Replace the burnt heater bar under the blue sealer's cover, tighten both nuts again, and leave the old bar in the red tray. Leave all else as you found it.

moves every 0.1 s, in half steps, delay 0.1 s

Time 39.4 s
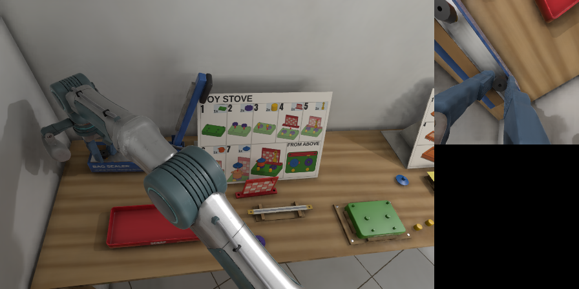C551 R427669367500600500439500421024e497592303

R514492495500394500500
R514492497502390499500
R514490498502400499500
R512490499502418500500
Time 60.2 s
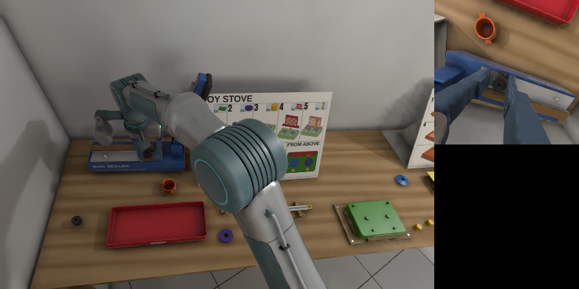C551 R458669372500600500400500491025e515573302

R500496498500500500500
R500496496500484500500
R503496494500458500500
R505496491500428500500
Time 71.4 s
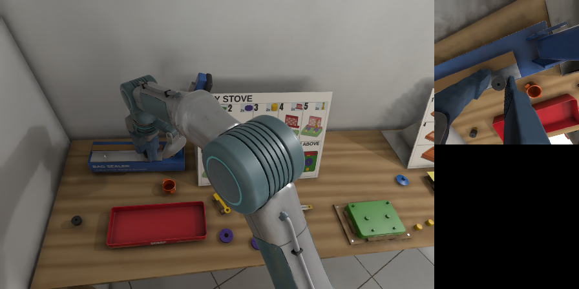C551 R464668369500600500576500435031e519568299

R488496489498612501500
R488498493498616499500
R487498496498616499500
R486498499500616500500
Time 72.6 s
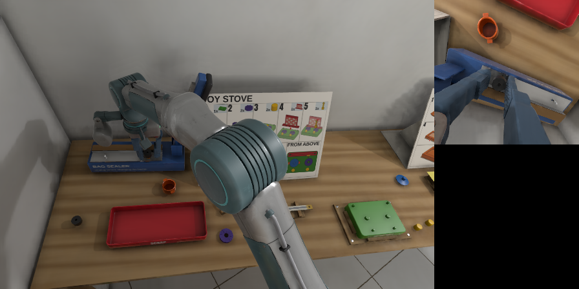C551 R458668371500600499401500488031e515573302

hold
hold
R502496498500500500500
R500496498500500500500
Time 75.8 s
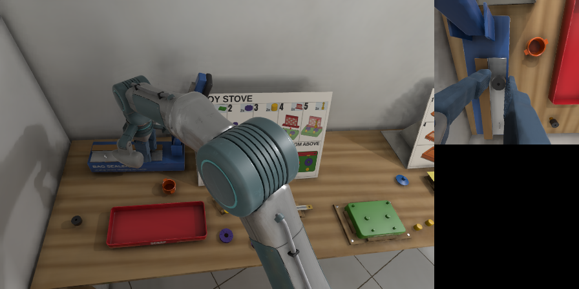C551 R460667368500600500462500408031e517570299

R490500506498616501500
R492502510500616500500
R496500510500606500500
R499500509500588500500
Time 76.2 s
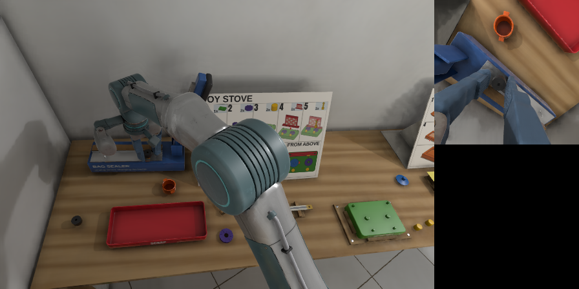C551 R458668370500600500406500465031e515572301

R504498508500558500485
R504496503502526502500
hold
R502496498
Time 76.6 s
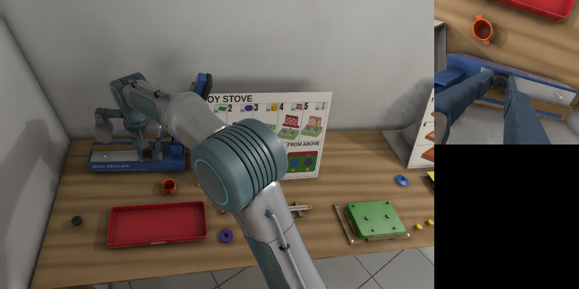C551 R458668372499600500400499492024e516572301

hold
hold
R502496496500486498500
R505496494500460498500
R505496491500430500500
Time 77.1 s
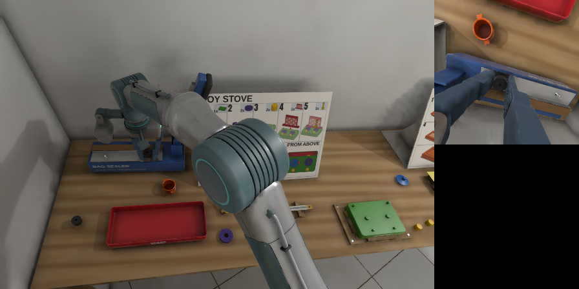C551 R458668371500600500401500484024e516572301

R508494490500406500500
R511494489503392499500
R512492491501386498500
R512492493501396499500
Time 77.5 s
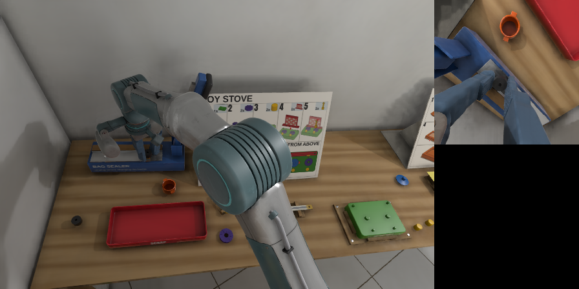C551 R459668369499600500435500424024e517570300

R511490495500416500500
R507494497500444500500
R506498498499474498500
hold
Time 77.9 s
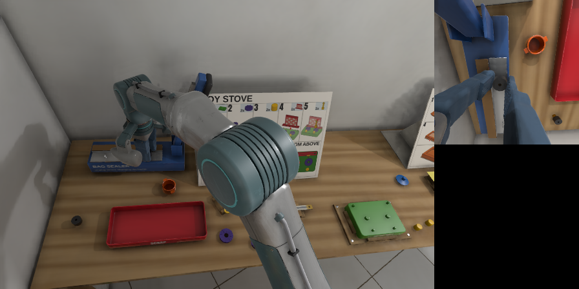C551 R461667369499600500482499402024e517570299

hold
R502494498
R502490498
R502482498502500502500
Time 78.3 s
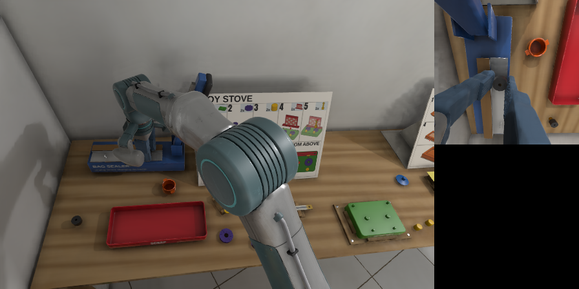C551 R461667369500600500483500401024e517569299

R499474494503500504500
R490466479508498509500
R477466461515496516500
R464470439526494524500
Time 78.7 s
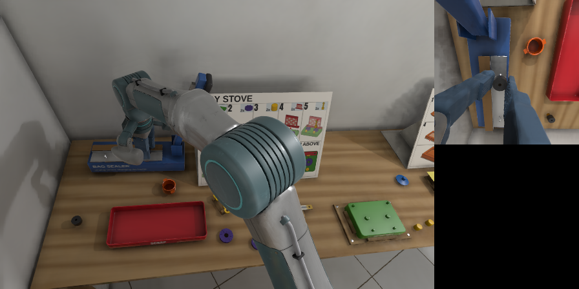C551 R459662366496600504484503401024e521563293

R451476420531488530500
R445486407528480526500
R442498399522474518500
R441510397506472502500
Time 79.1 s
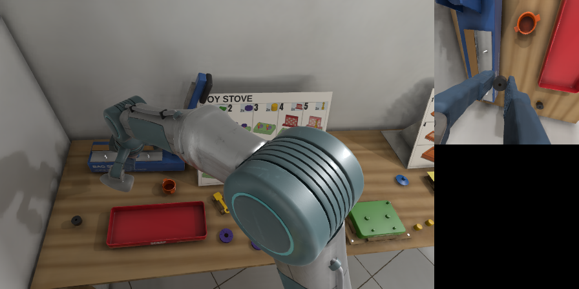C551 R449659349477595522493521402024e526552277

R441518395492472484500
R446528402478478471500
R451536410472482465500
R463544428474488468500
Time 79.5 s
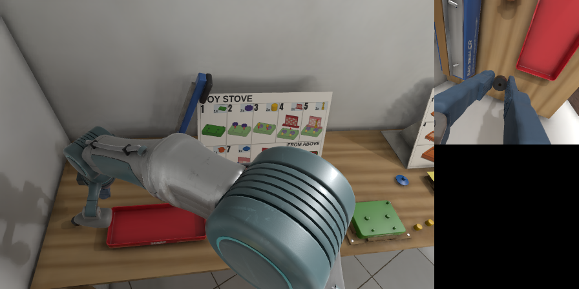C551 R437663329486598512512514402024e514557275

R475552450481494477500
R491558472490498488500
R500560490
R502552498498500500500
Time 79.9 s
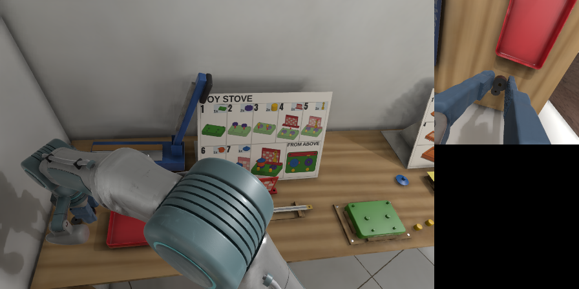C551 R432675320500600500518500402024e504566277

R502540500
R502526500
R504516501
R502508500
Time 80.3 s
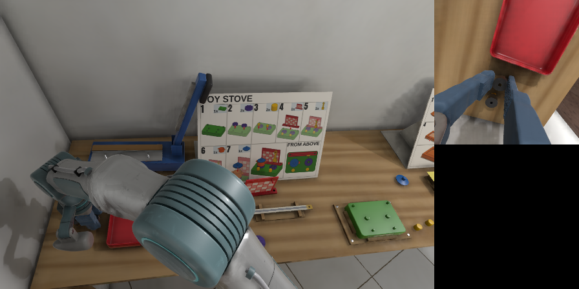C551 R432683320500600500518500402024e502568279

R502502498500500500510
R502500498500500500507
hold
hold
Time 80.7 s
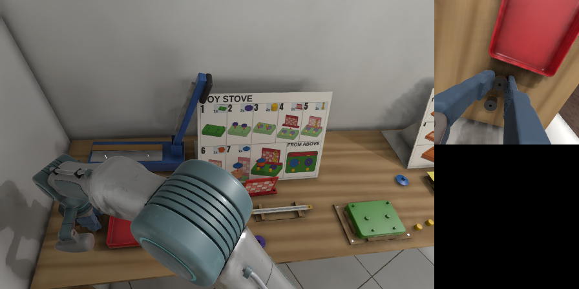C551 R432684320500600500518500402030e501569279

hold
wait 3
R504496503
hold
hold
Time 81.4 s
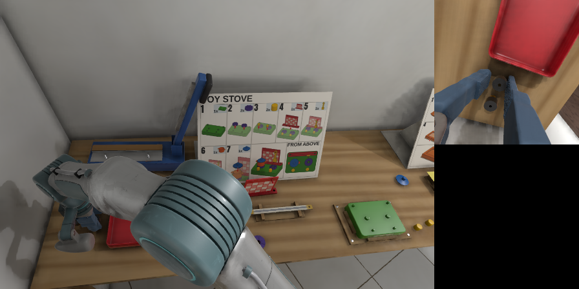C551 R432684320500600500518500402031e501569279

R502498498
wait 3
R502494498
R503486496
R503478496
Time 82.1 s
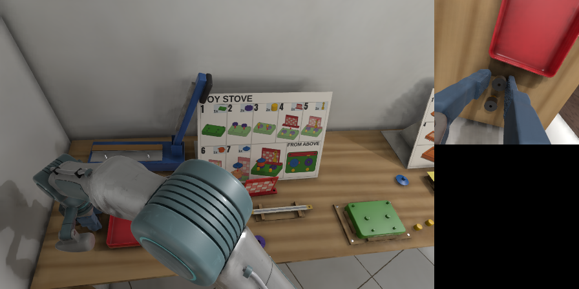C551 R432684320500600500518500402031e502568279

R505466497
R502456498
R502444498502502502500
R502436500503508505497
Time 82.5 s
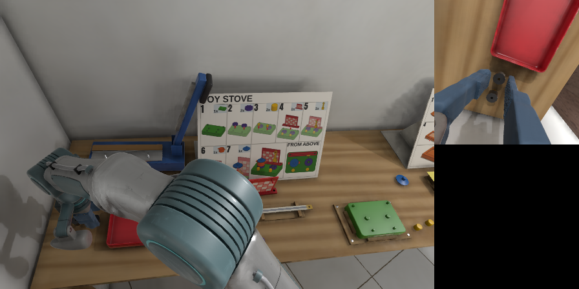C551 R432675319500600500517500401031e505565277

R502436502506518511500
R501444504511532518497
R501458508515548528500
R501468514514560537500
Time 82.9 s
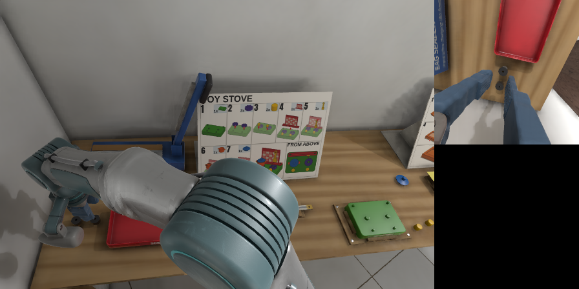C551 R432664320488599509494509401028e513557272

R505474522512566543500
R506476527509570545500
R508474535501572548500
R511474543496574550500
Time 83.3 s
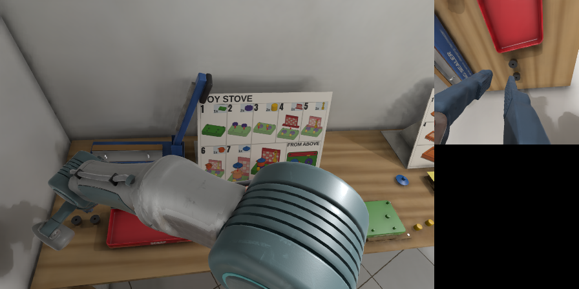C551 R432660326467590527445504417028e523550267

R516474554489576550500
R516476562484578550500
R519478572476580549500
R519480577469580547500
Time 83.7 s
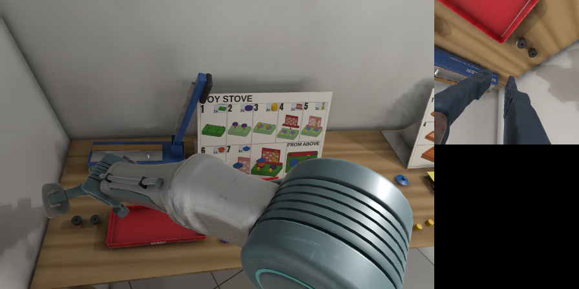C551 R435655338455580540413471461028e528548268

R522482583463580543500
R521486587461580539500
R521492588461582534500
R520496586459582528500
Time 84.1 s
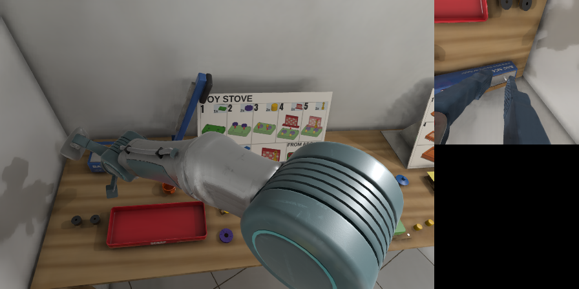C551 R439653356457579544421444525028e527551275

R519502580461580520500
R518506576462578512500
R515512568465576503500
R513516561467572497500
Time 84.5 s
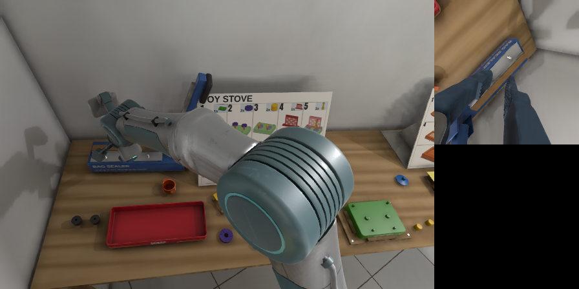C551 R443655372473588540457452576028e521558285

R510518550474564489500
R509516541481554488500
R505510524488536490500
R506504513493522493500
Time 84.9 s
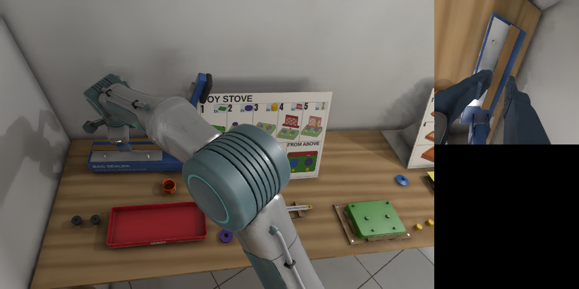C551 R444658382494595532488468594028e512570295

R503500505
R502500502500504498500
hold
hold
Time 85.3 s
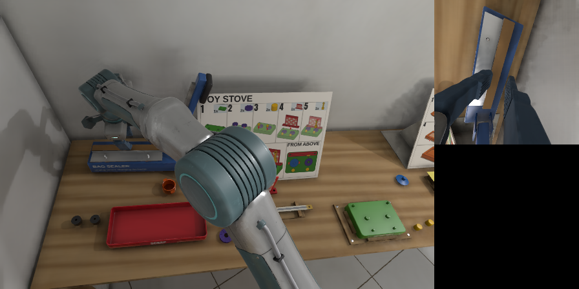C551 R445659383498595531492469595028e511572297

R500496498
hold
R500496498
R498496498
hold
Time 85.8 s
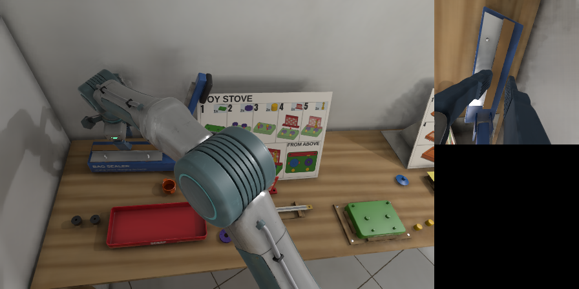C551 R444659382498595531492469595028e510572297

hold
hold
R502502498
R502508498
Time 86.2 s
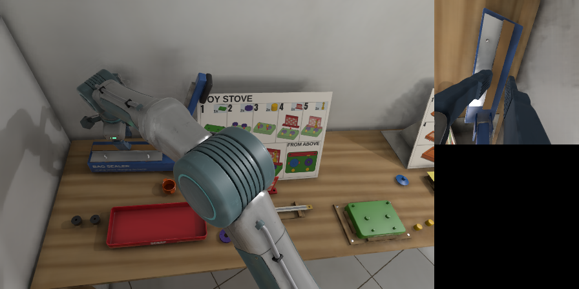C551 R444659382498595531492469595028e510573297

R502516500500498500500
R502522500
R502528498
R502530498
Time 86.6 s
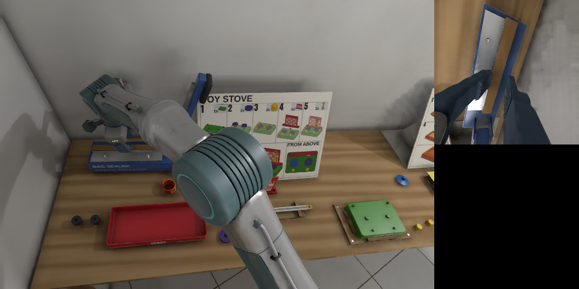C551 R444664382497595531491469595028e509574298

R502526496
R502518496
R502510496
R502504496
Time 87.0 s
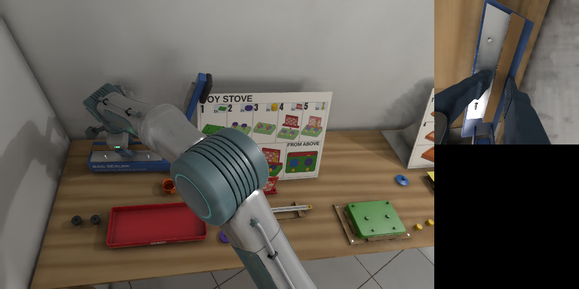C551 R444669382497595531491469595028e509575298

hold
hold
hold
R500498500500500500489
hold
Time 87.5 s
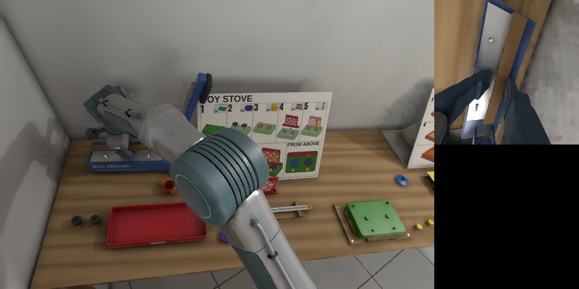C551 R444669382497595531491469595028e509575298

hold
R502496498
R502496498500500502493
hold
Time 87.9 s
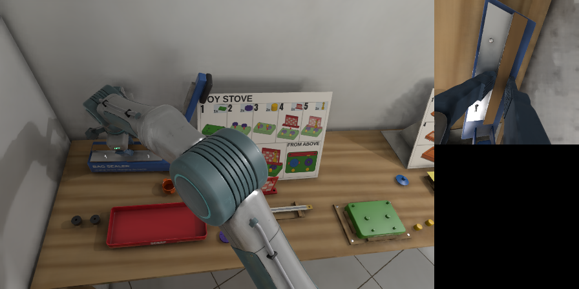C551 R444669382497595531491469595021e509575298

R502496498500500500500
R502494498
R502488498
R502482498
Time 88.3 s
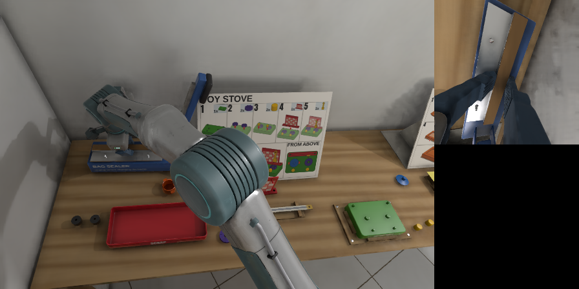C551 R444668382497595531491469595021e509574298

R502476498
R500470498
R500466498
R502466498
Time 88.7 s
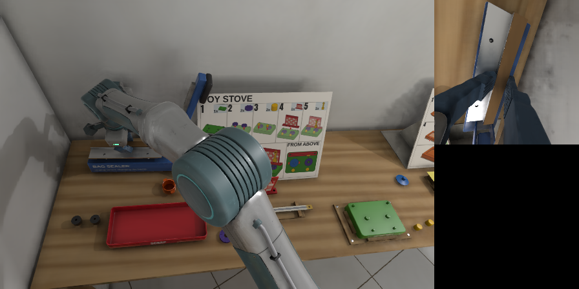C551 R444663382497595531491469595021e510573297

R502470498
R502478500
R502488500
R502494498
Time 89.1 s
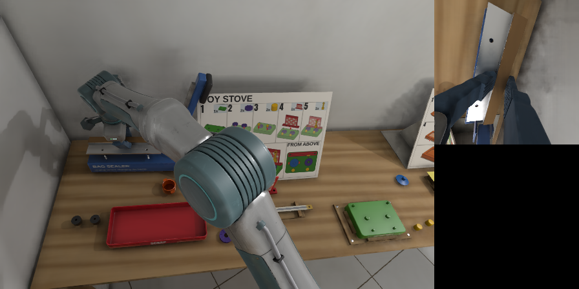C551 R444659382497595531491469595021e510572296

hold
hold
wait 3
R504498498
hold
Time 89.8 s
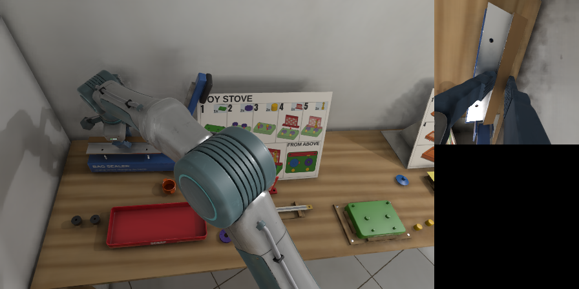C551 R444659382497595531491469595021e510572296

hold
hold
R499494488
R494490473498498500500
R487488449
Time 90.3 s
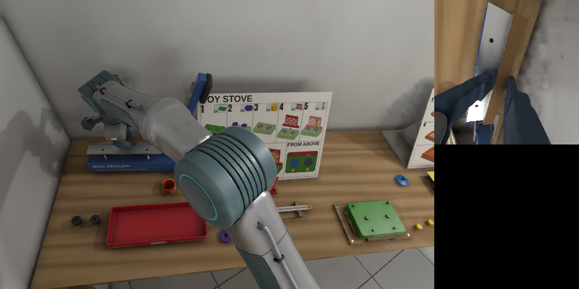C551 R444659380497595531491469595021e511571295

R481492428498498500500
R475510411
R471530409500498500500
R474556421500498500500
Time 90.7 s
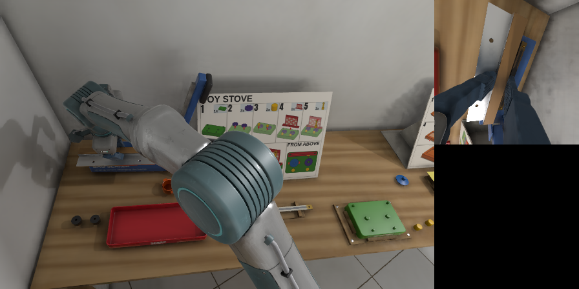C551 R439660365497595530490470595021e510566287

R478570441500498500500
R486574464
R492568481500498502500
R499552492
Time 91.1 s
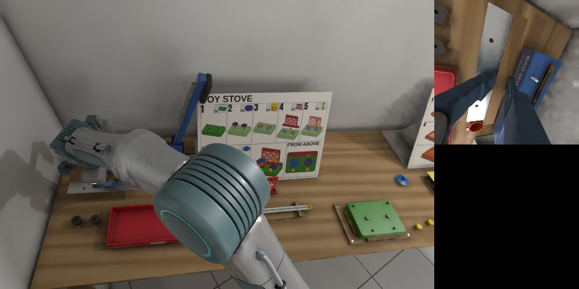C551 R435675354497595531489469594021e505569285

R500536496
R502522498
R502514500
R502506500
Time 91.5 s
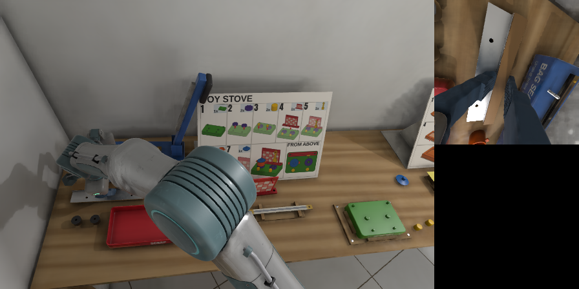C551 R434683354496595531488469594021e503571286

R502504498500500500510
R502500498500500500508
hold
hold
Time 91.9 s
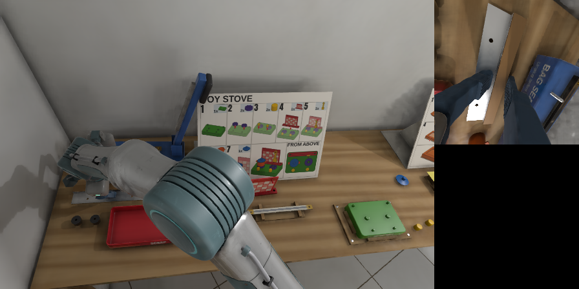C551 R434683354496595531488469594029e503572286

hold
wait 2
R502498502
R501492504
R503482504
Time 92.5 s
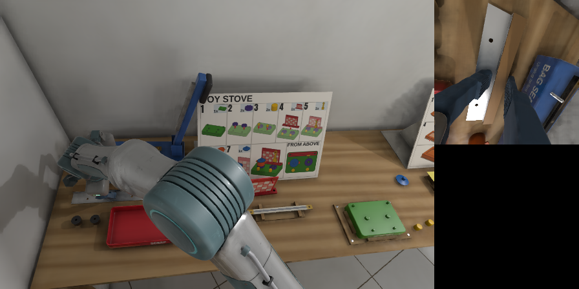C551 R434683354496595530488469594029e503572287

R504466501
R506450499500500500490
R510432503
R517422510500502498500
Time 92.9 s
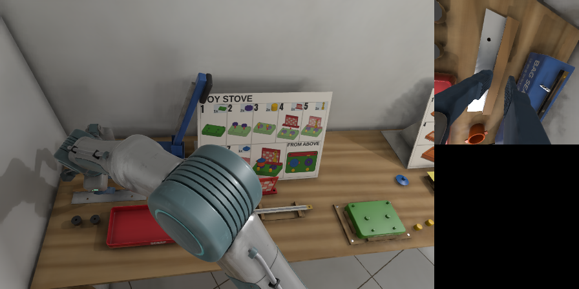C551 R435674355496595531488469594019e506568285

R523418529500504498500
R526426550500504500500
R530450572
R531478586502502500500
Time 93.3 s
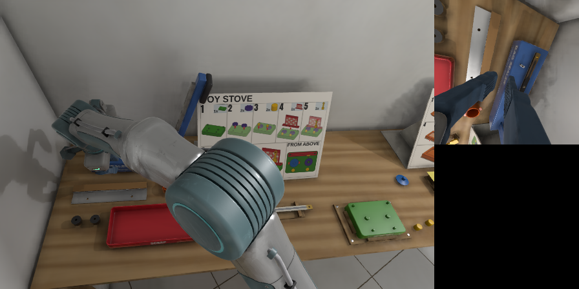C551 R440659364497595531490469595019e511566287

R525504585504502500500
R519518574
R515520552
R511514531
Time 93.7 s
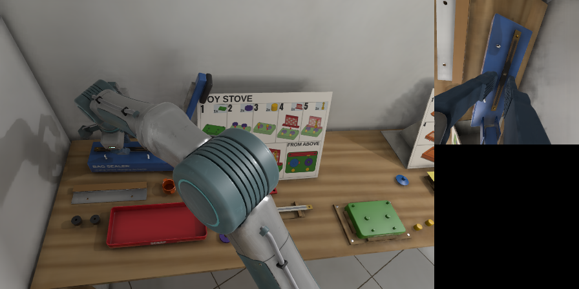C551 R444663380497595532491468594019e510571295

R505504513
hold
hold
hold
R500500498
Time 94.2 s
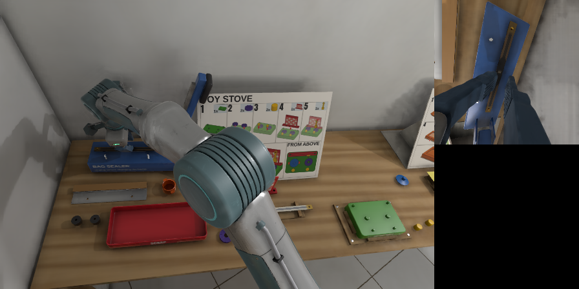C551 R445663381497595532491468594019e510572296

R500504498
R502512498
R502518498
R502522498
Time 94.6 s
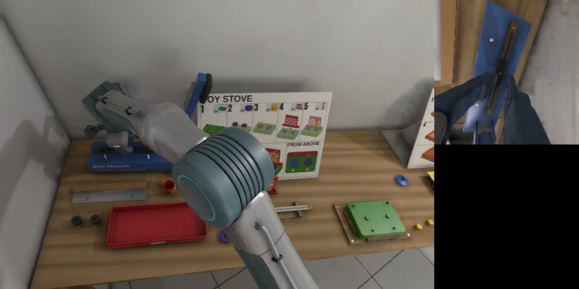C551 R445666381497595532491468594019e510573297

R500524498
R500522498
R502516498
R502510498
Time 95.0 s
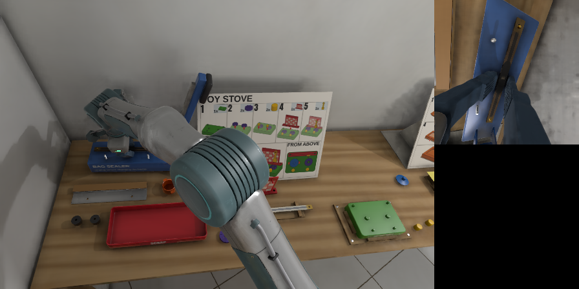C551 R444671381497595532491468594019e509574298

R502506498
R502506498500502500500
R502504500500502500491
hold
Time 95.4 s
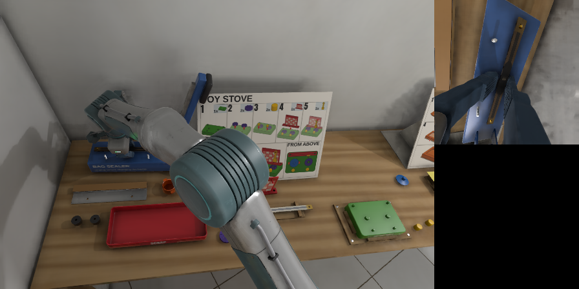C551 R444671381497595532492468594016e509575298

R502504500
hold
R502500500
R502498500500500500497
R502492500500500500497
R502486500502500500505
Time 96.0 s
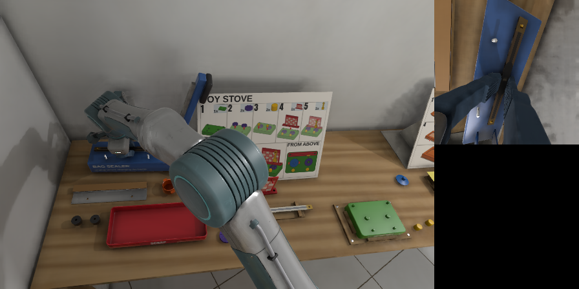C551 R444672381498595532492468594012e509575298

R502478500
R502472500500500502500
R500470498
R500470498
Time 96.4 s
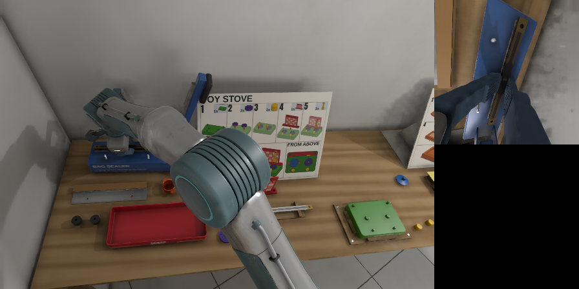C551 R444668381497595532492468594012e510573297

R502474498
R502482498
R502488498
hold
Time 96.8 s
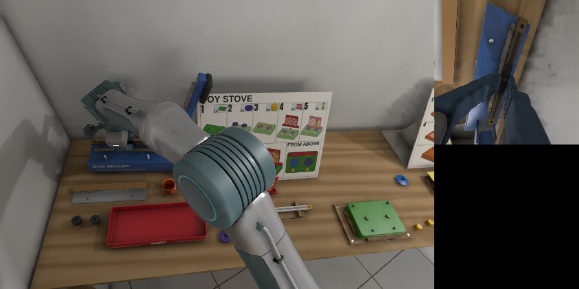C551 R444664381497595532492468594012e510572296

hold
hold
R503492490506500503500
R504482480509498509500
